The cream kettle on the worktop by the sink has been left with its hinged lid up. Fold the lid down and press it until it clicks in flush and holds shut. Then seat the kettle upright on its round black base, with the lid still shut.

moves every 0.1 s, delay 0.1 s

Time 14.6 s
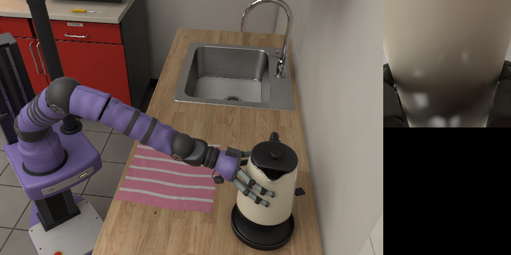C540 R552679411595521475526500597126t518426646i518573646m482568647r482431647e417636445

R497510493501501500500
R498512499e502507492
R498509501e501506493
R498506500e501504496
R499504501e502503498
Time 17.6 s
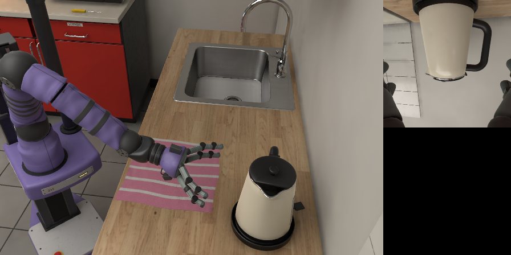C540 R515680417594520474527500596126t519408635i518592635m482592635r482408635e390618449

hold
hold
hold
hold
hold
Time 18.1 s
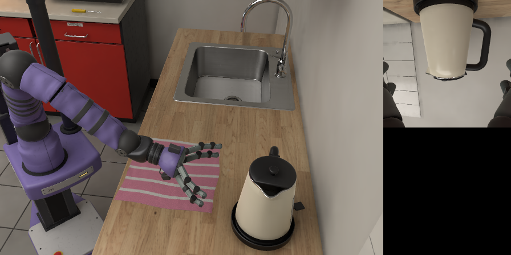C540 R514680417594520474527500596126t519408635i518592635m482592635r482408635e390618449

hold
hold
hold
hold
hold
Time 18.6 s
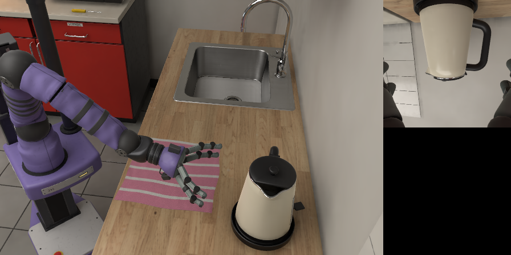C540 R514680417594520474527500596126t519408635i518592635m482592635r482408635e390618449

done
